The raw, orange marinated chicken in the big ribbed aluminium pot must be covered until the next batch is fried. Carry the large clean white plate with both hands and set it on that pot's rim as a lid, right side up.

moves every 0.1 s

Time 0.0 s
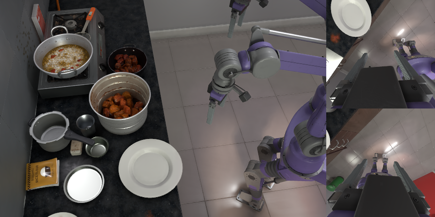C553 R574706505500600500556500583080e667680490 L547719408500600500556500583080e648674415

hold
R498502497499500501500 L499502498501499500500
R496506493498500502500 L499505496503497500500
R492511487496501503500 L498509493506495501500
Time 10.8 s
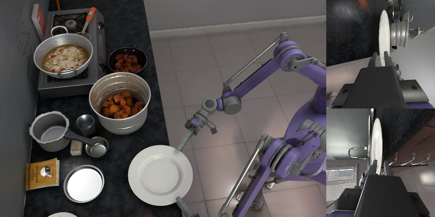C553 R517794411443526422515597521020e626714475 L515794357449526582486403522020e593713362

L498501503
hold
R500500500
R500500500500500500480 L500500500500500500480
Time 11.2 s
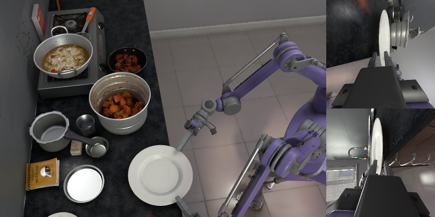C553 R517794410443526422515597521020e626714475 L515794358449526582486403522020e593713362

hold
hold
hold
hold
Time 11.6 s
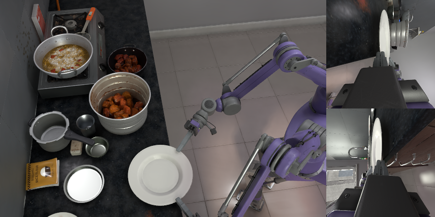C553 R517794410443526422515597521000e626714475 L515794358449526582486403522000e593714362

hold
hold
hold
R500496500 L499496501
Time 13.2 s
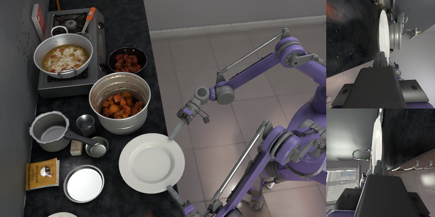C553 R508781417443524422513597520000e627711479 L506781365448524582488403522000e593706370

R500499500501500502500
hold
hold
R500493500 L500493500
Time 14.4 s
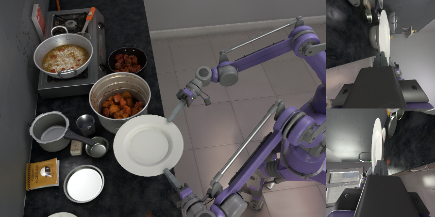C553 R505752424440524424513597520000e637699481 L502752371451524584489403522000e601694380

R487476532501504501500 L479476533500504501500
R485484536501505501500 L476484536499505501500
R484490537501505501500 L475489537499505501500
R484494538501505501500 L475494538500505501500
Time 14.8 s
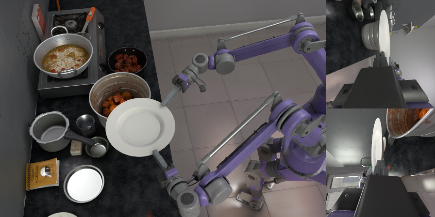C553 R499746439435525428515597520000e638699485 L491746387457525587491403523000e599694386

R484498538501505501500 L475498539500505501500
R484500537501505501500 L475500539500505501500
R484502537501505501500 L475502538499505501500
R484503537501505501500 L476503538499505501500
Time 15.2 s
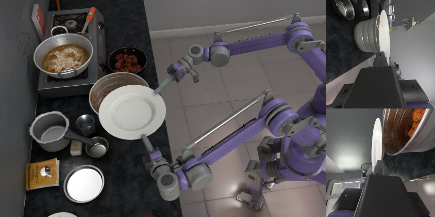C553 R491747455430524433516597518000e635702490 L480747403463525590493403524000e592698390

R485505537501505501500 L476504538500505501500
R484505537501505501500 L476505538500505501500
R484506536501505501500 L476505537499505501500
R485506533501505501500 L477506535499504501500
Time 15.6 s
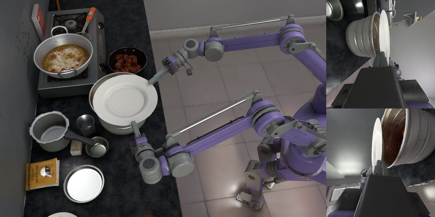C553 R484749470425524438517597517000e631708494 L470749420470525592494403524000e584705393

R487505530502504501500 L480506532500504501500
R490504524502503501500 L484504525500503502500
R493503517501503501500 L488503518500502502500
R496502511 L493502512500502501500
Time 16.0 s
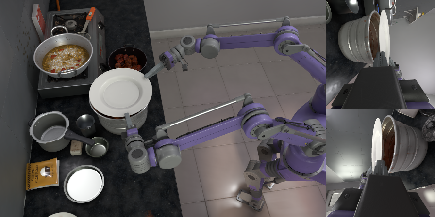C553 R480751479422524442518597516000e629712497 L463751430474524593496403524000e578712396

R497501507 L496501507
R499500504 L498499504
L500499501
hold
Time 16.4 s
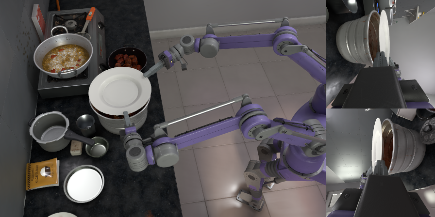C553 R479752481422524442518597516000e628714498 L462752431475524594496403524000e577714397

hold
hold
hold
hold
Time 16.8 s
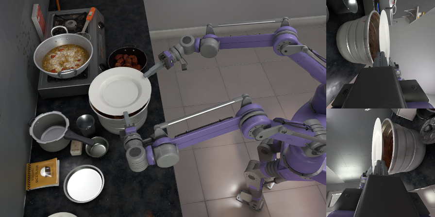C553 R479752481422524442518597516000e628714498 L462752431475524594496403524000e577714396

hold
R501499500
L501498499
hold
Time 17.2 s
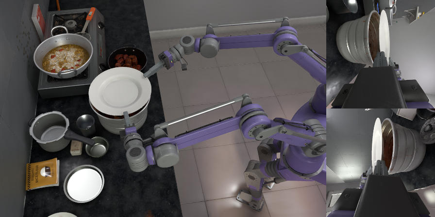C553 R480752481422524442518597516000e628714498 L462752431474524594496403524000e577714396

hold
hold
R501504501 L501504500
R502509501 L501508500
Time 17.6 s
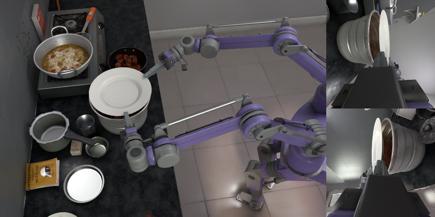C553 R480753481422524442518597516000e628714498 L463753431474524594496403524000e577714397

R501511501 L501511500499500501500
R501510500 L500510500
R501509500 L500509500
R501508500 L500508500
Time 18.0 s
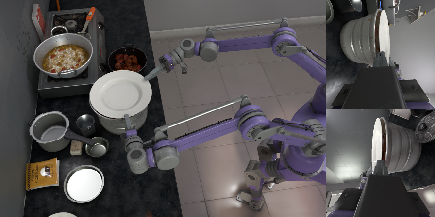C553 R480757481422524442518597516000e627715498 L463757431475525594496403524000e576715396

R501506500 L500506499
R501505500 L501505500
R501504500 L501503500
R501503500 L500502500
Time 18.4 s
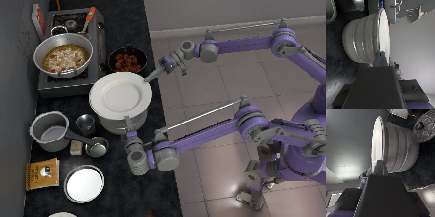C553 R480760481422524442518597516000e627716498 L463760431475525593496403524000e576716396

L500501500
hold
hold
hold
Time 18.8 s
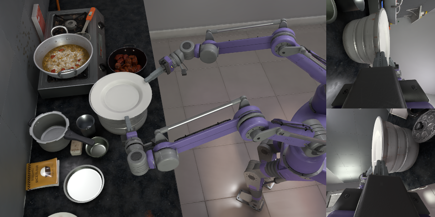C553 R480760481422524442518597516000e626716498 L463760431475525594496403524000e576716396

R500500500500500500540 L500500499500500500540
R500501500500500500540 L500500500500500500540
R500501500501500500540 L500500500500500501540
R500500500501500500540 L500501500500500501540
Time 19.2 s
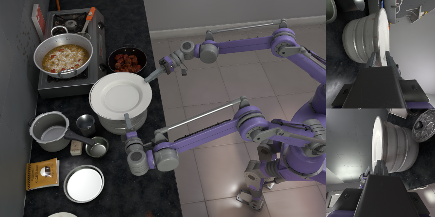C553 R480760481422524442518597515000e626716498 L463760431475524594496403524036e575717396

R500500500501500500540 L500501500500500500540
R500500500501500500540 L500500499500500500537
R502499501501500500540 L501499497
R505498503500500500540 L502498495
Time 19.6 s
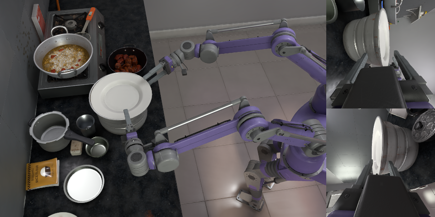C553 R481760481422524442518597516053e627716498 L463760430475524594496403524080e575717396

R509497507500500500534 L503497490
R513495510 L504495485
R520492515 L506491476
R525488518 L508487470
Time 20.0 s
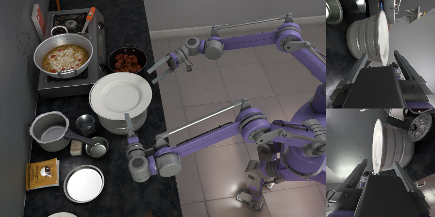C553 R487757486422524442518597516080e631710500 L465757422475524594496403524080e577715394

R527485520 L509485467
R525485518 L509485470
R519488514 L506488477
R512492509 L503492485
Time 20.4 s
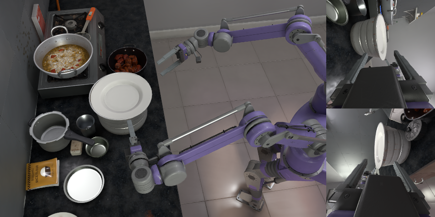C553 R497752493422524442518597516080e638702502 L468751411475524594496403524080e579714389

R505496504 L501496493
hold
R500500500
hold
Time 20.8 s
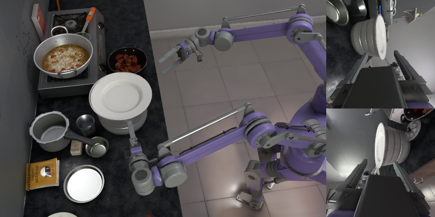C553 R498751494422524442518597516080e639701502 L469751410475524594496403524080e579714388

hold
hold
hold
R499500500 L499501501
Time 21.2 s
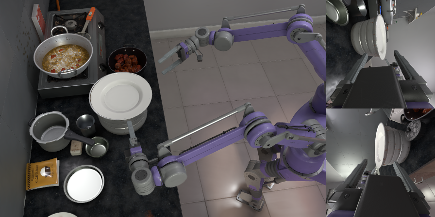C553 R497751494422524442518597516080e639701502 L468751410475524594496403524080e579714388

hold
L500500500
hold
hold
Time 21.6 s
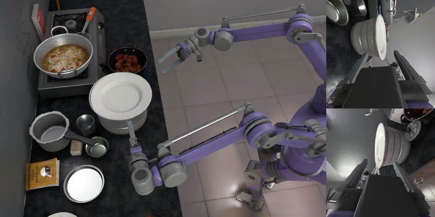C553 R497751494422524442518597516080e639701502 L468751410475524594496403524080e579714388

hold
hold
hold
hold
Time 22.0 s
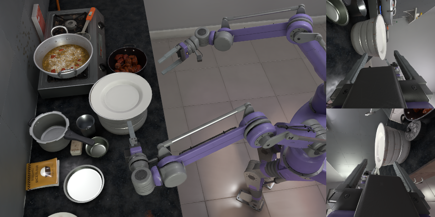C553 R497751494422524442518597516080e639701502 L468751410475524594496403524080e579714388

hold
hold
hold
hold
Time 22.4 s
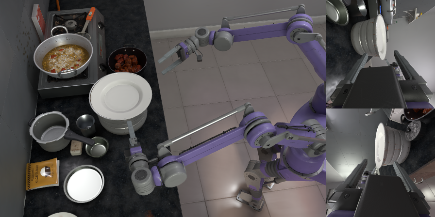C553 R497751494422524442518597516080e639701502 L468751410475524594496403524080e579714388

hold
hold
hold
hold
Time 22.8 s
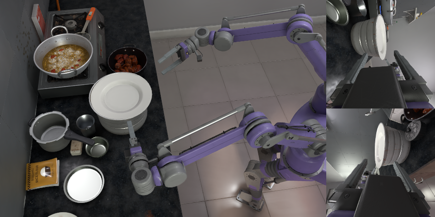C553 R497751494422524442518597516080e639701502 L468751410475524594496403524080e579714388

done
